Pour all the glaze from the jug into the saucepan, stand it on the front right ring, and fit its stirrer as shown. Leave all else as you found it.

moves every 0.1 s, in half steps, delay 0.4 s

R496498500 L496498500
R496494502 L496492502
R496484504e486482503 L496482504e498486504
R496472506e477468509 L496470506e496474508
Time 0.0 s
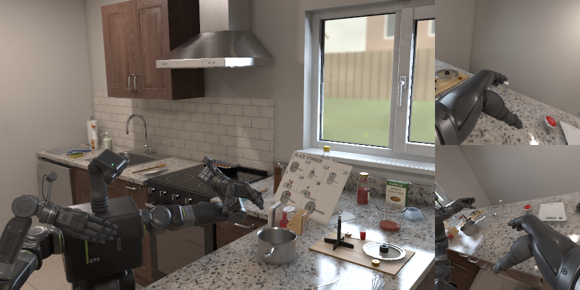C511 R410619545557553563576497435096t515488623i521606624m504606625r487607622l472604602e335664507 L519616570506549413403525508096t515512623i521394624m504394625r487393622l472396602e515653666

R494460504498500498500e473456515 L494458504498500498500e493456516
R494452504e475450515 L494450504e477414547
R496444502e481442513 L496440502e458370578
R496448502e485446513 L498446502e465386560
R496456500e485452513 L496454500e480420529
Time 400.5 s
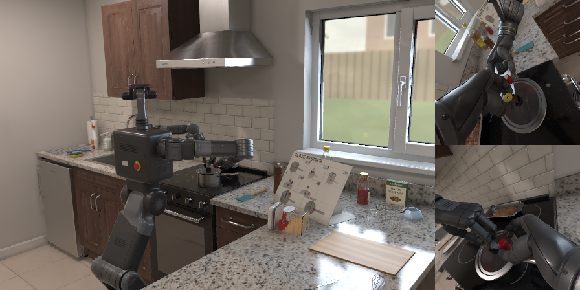C511 R496649855429547553560500580035t515522625i524572626m507572625r490540566l479539560e530602738 L482646863500600500410500543017t516470624i524440625m505436625r490457556l478458550e384600882

hold
hold
Rt501502499
L496498498
hold
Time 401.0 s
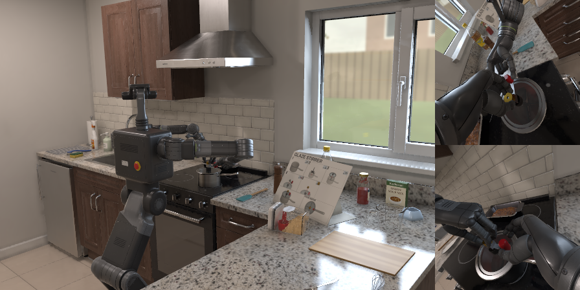C511 R496649855429547553560500580035t515522625i524572626m507572625r490540566l479539560e530602738 L482646863500600500410500543017t516470624i524439625m505436625r490457556l478458550e384600882

hold
hold
Rt500504499
Rt500505500
hold
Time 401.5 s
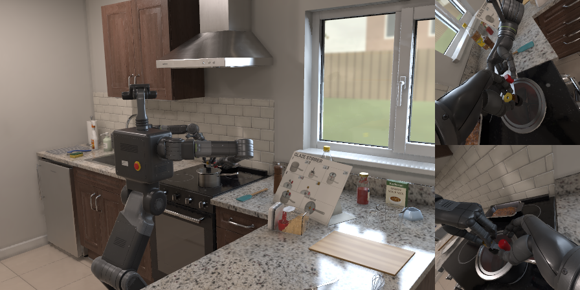C511 R496649855429547553560500580036t515521624i524572626m507572625r490540566l479539560e530602738 L482646863500600500410500543017t515470624i524439625m505436625r490457556l478458550e384600882

hold
hold
hold
Rt500505499
hold
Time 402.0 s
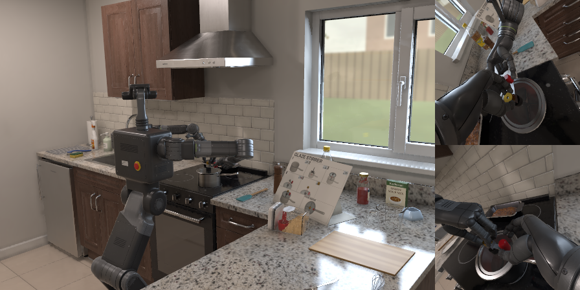C511 R496649855429547553560500580036t515521625i524572626m507572625r490540566l479539560e530602738 L482646863500600500410500543017t515470624i524439625m505436625r490457556l478458550e384600882

hold
hold
hold
hold
hold
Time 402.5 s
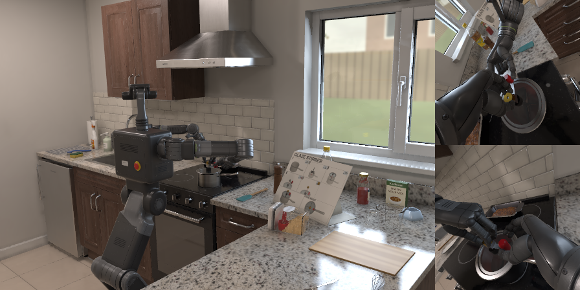C511 R496649855429547553559500580035t515522624i524572626m507572625r490540566l479539560e530602738 L482646863500600500410500543017t515470624i524439625m505436625r490457556l478458550e384600882

hold
hold
hold
hold
hold
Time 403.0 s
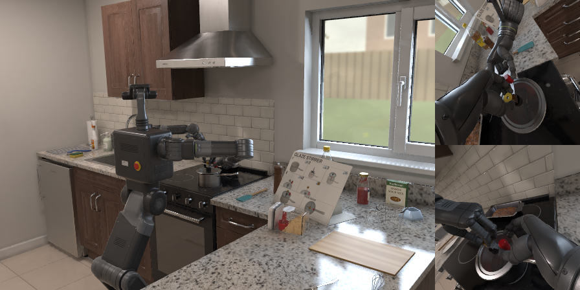C511 R496649855429547553559500580035t515522624i524572626m507572625r490540566l479539560e530602738 L482646863500600500410500543017t515470624i524439625m505436625r490457556l478458550e384600882

hold
hold
hold
hold
hold
